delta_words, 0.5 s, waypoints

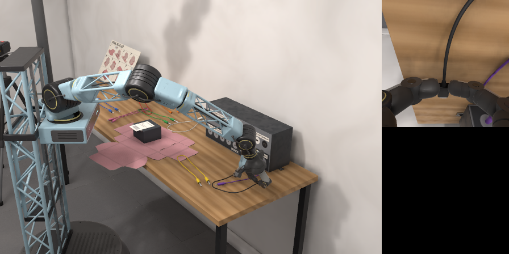R 295 1072 1733, 27 92 27, -62 -5 78, 10, tips 0 -20 158, 30 112 167, 0 14 160, -30 107 170. Base. Camera 1112, 0 42 91, 100 0 0

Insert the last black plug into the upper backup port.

R up 10 tipaway 0 close 10t500505497i500493505m500491495r500488506
